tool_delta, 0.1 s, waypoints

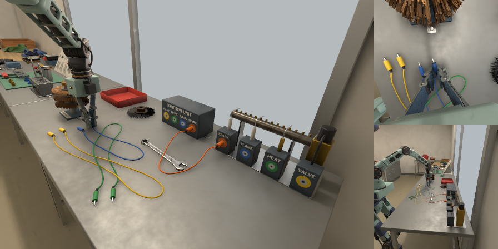R -367 367 713, 0 100 0, 55 0 84, 10. Base. Camera 390, 2 45 89, 100 -5 0

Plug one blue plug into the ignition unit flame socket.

R496501481500500502490 B500500500
